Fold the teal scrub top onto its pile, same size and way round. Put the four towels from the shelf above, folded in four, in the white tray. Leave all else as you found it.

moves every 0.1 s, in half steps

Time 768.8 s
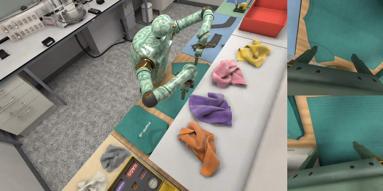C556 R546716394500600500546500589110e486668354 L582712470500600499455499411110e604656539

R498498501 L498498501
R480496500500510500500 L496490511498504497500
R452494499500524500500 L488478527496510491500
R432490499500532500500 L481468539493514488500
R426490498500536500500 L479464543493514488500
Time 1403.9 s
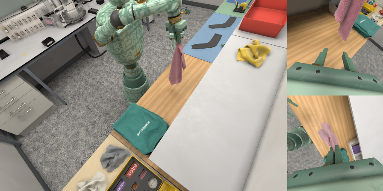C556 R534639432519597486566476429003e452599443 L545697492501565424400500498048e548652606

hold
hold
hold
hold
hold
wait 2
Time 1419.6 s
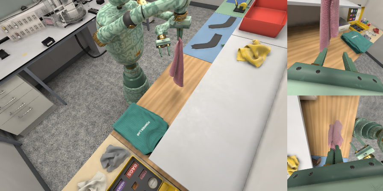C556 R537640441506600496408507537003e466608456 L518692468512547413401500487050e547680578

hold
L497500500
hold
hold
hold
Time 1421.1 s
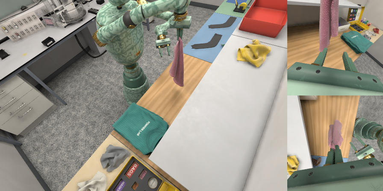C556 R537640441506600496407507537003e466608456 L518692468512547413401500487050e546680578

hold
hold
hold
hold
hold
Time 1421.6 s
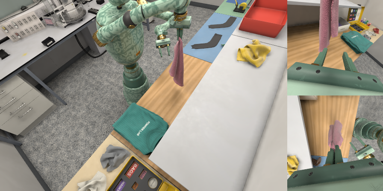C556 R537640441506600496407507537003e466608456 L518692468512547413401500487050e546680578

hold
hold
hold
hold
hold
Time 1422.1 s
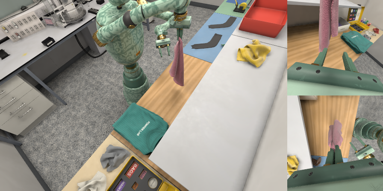C556 R537640441506600496407507537003e466608456 L518692468512547413401500487050e546680578

hold
hold
hold
hold
hold
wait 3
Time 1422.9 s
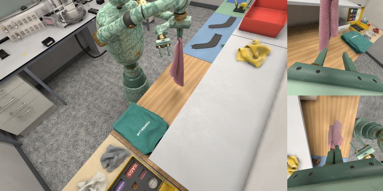C556 R537640441506600496407507537003e466608456 L518692468512547413401500487050e546680578

hold
hold
hold
hold
hold
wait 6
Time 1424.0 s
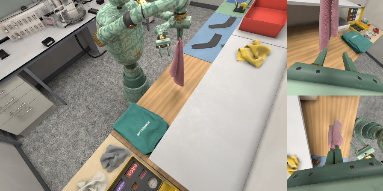C556 R537640441506600496407507537003e466608456 L518692468512547413401500487050e546680578

hold
hold
hold
L502508479492498499504
L503518458483496498500
L502524449479496496500
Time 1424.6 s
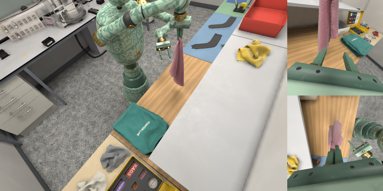C556 R537640441506600496407507537003e466608456 L519695462514540410401500485054e544684576

L503522450478496497500
L504522452478496497500
L504522452478496497500
L503520450476496495500
L503520453479496496500e462538476
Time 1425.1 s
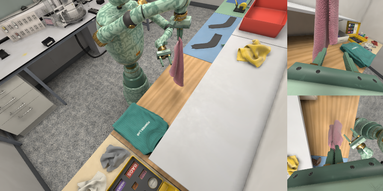C556 R537640441506600496407507537003e466608456 L520700450517523404402500482054e535697570

L501514472488498497500e476522485
hold
R498498501
hold
hold
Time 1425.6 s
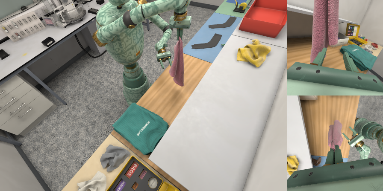C556 R537640441506600496407507537003e466607456 L520702447519518403402500481054e532700568

hold
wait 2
L502498486
L504498472500502500500
L506498468500506500500
L504498469500508500500
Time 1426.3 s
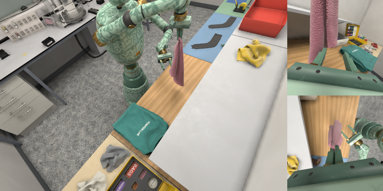C556 R537640441506600496407507537003e466607456 L521702442517518403401500483054e533698565

L504492469503510500500
L504490472503510500500
L502492483503508500500
hold
hold
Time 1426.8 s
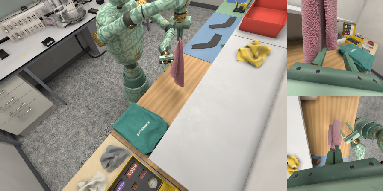C556 R537640441506600496407507537003e466607456 L522700436510519402401500490054e536693560

hold
hold
hold
hold
hold
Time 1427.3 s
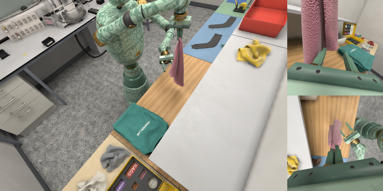C556 R537640441506600496407507537003e466607456 L522700436510519402401500490054e536693560

hold
hold
hold
hold
hold
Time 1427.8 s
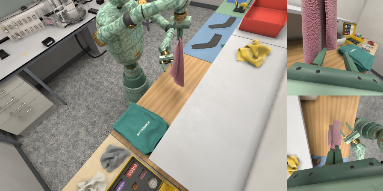C556 R537640441506600496407507537003e466607456 L522700436510519402401500490054e536693560

hold
hold
hold
hold
hold
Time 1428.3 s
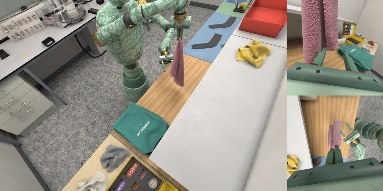C556 R537640441506600496407507537003e466607456 L522700436510519402401500490054e536693560

hold
hold
hold
hold
hold
L500508500497500500500
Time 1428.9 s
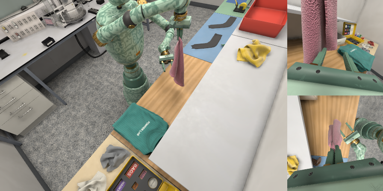C556 R537640441506600496407507537003e466607456 L522700436510519402401500490054e536693560

L501518502494500499500
L502522503492500499500
L502520503492500499500
L501512502
hold
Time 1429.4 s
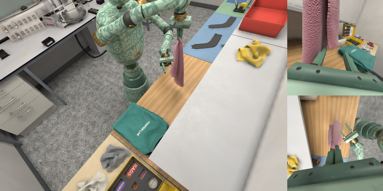C556 R537640441506600496407507537003e466607456 L523705437510514402401500490054e532699562

hold
hold
hold
hold
hold
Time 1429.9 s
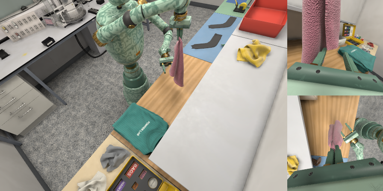C556 R537640441506600496407507537003e466607456 L523705437510514402401500490054e531699562

hold
hold
hold
hold
hold
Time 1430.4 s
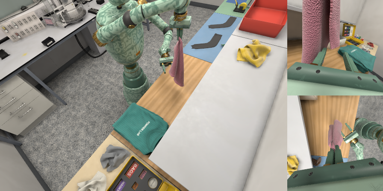C556 R537640441506600496407507537003e466607456 L523705437510514402401500490054e532699562

hold
hold
hold
hold
hold
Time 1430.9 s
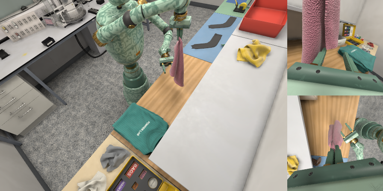C556 R537640441506600496407507537003e466607456 L523705437510514402401500490054e532699562

hold
hold
hold
hold
hold
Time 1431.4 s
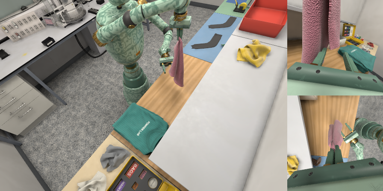C556 R537640441506600496407507537003e466607456 L523705437510514402401500490054e532699562

hold
hold
hold
hold
hold
hold
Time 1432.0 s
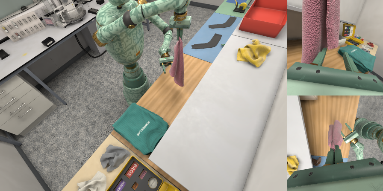C556 R537640441506600496407507537003e466607456 L523705437510514402401500490054e532699562

hold
hold
L498490501503506500500
L497480500506512501500
L496476498506514501500
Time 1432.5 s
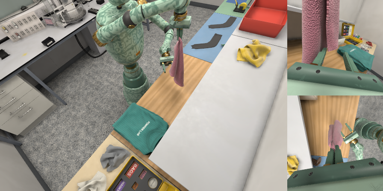C556 R537640441506600496407507537003e466607456 L523703437506516401400500494054e535695562

L497476500504516499500
L496480501504522499500
L495484504503526500500
L496488505503526500500
L496488505503526500500
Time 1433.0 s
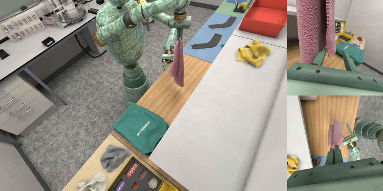C556 R537640441506600496407507537003e466607456 L522699437490518402401500511054e544680561

L496486505504528499500
L495486504504526499500
L498490504503516500500
hold
hold
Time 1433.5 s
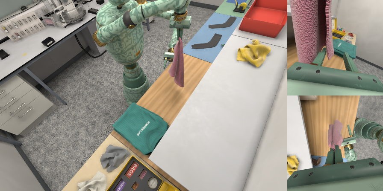C556 R537640441506600496407507537003e466607456 L521696438471521407404499529054e549667559

hold
hold
hold
hold
hold
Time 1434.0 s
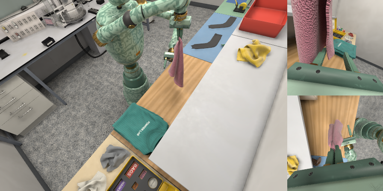C556 R537640441506600496407507537003e466607456 L521696438471521407404500529054e549667559

hold
hold
hold
hold
hold
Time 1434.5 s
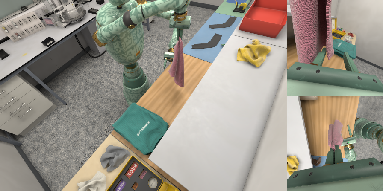C556 R537640441506600496407507537003e466607456 L521696438471521407404500529054e549667559

hold
L507500492500500500460
L515500486499500498460
L515498486499500498460
L508500491500500500485
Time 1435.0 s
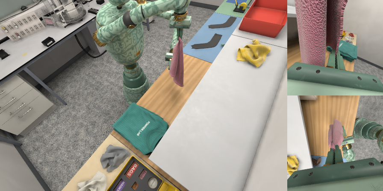C556 R537640441506600496407507537003e466607456 L524696435471521406404500529003e548666557

L504500495
hold
L498498501
hold
hold
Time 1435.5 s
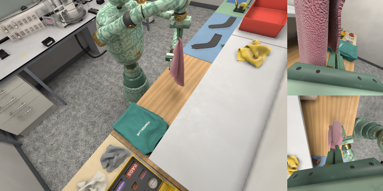C556 R537640441506600496407507537003e466607456 L524696435471521406404500529003e548666556

hold
hold
hold
hold
hold
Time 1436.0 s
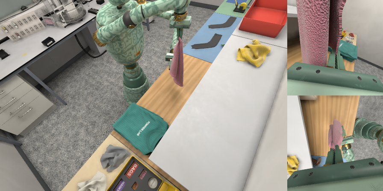C556 R537640441506600496407507537003e466607456 L524696435471521406404500529003e548666556

hold
hold
hold
hold
hold
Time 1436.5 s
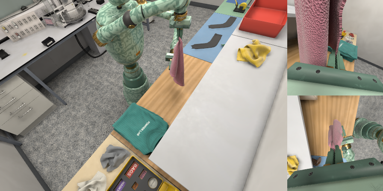C556 R537640441506600496407507537003e466607456 L524696435471521406404500529003e548666556

hold
hold
hold
hold
hold
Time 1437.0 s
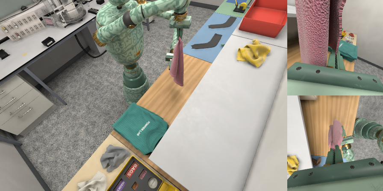C556 R537640441506600496407507537003e466607456 L524696435471521406404500529003e548666556

hold
hold
hold
hold
hold
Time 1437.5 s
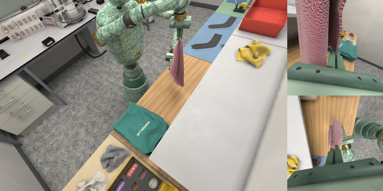C556 R537640441506600496407507537003e466607456 L524696435471521406404500529003e548666556

hold
R495504494502504496500e482492469 L503496518507488500500
R490508490507506492500e463482447 L507494537513474498500
R486508488509504488500e460480440 L507492547516468498500
R486508488509504488500 L506492548516468498500e509494538
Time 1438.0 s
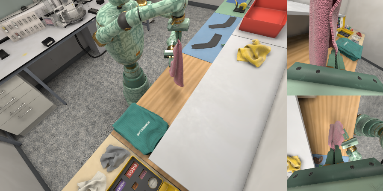C556 R535641439511599500409510540003e460605448 L526695443488530405401499512003e550665562

R489510488510506490500 L509492546514470499500e507490530
R490512487510506490500 L512492546516472498500
R489516486512506489500 L521492544522480496500
R488516484513504488500 L532488543530490497500
R485518484515504486500 L538488541536498498500
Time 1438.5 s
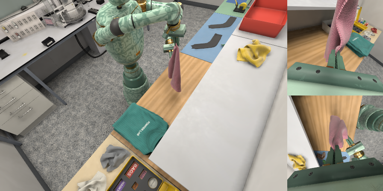C556 R532646435521597510412515545003e451605435 L531693454505548412400501495003e553655569

R488520484515504486500 L542486543538500497500
R488520484516504488500 L542486543538500497500
R488520484516504488500 L541484545536500498500
R489518486513504488500 L538480534534506495500
R492516489512502489500 L537474523530516493500
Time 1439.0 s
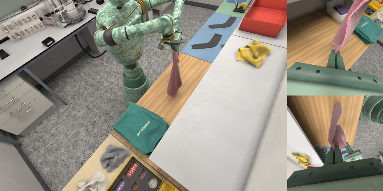C556 R530651431532593520415518550003e441611423 L540690464505571429400505497003e551628570

R493514490511502492500 L536472518526522491500
R494514492511502492500 L535472517524522492500
R494514492511502492500 L533472518524522492500
R493514490511504492500 L530472517526524491500
R493514490513504490500 L530472517526524491500
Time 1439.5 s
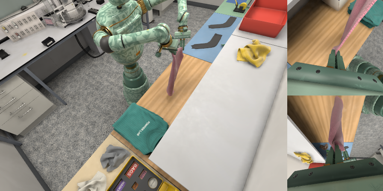C556 R528655429540587530418519554003e435616416 L550682469498586449403511522003e549621569

R494514492512502489500 L529472516524524492500
R494514492510500490500 L526468511523522488500
R495512494510502493500 L522466509525518484500
R496512495510502493500 L518462504524516482500
R495514496510500493500 L517460502523518480500
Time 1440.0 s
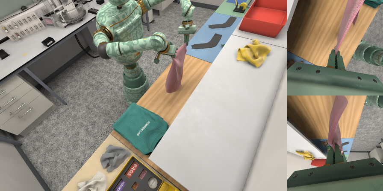C556 R527659427547580537420520557003e430623411 L556673471502595469410516542003e546616561

R496512495511500492500 L517460502523518480500e473466460
R496512495511502492500 L517460502523516480500
R496512495508502491500 L517460502524516479500
R495510496510500493500 L514464502523516480500
R496506498506500495500 L510476503513510488500
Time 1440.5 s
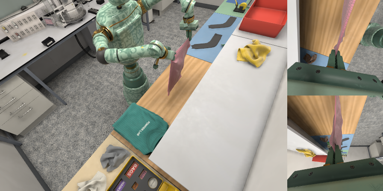C556 R526663425552573544422520559003e426629408 L560663472515598487421520558003e539609550

L504490502504504495500
hold
hold
hold
hold
